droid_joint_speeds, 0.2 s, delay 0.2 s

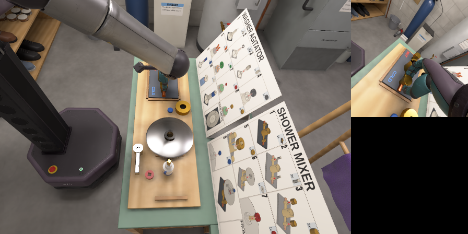R joints 43 92 43 69 -20 48 -111, 535 -44 73, 0 0 -100, -7 100 0, 31, tips 15 24 124, 24 71 125, 6 70 125, -10 40 66, -22 39 59. Torso joints 900. Base. Camera 506 -571 668, 10 53 -84, 100 -4 9

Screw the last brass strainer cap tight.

[0.03, -0.01, -0.02, 0.05, 0.05, -0.11, 0.13, 0.76, 0.000, 0.015, 0.000, 0.000, -0.010, 0.005, 0.000, 0.016, 0.001, 0.000, 0.000, 0.000, 0.000, 0.000, 0.000, 0.000, 0.000, 0.000, 0.00]
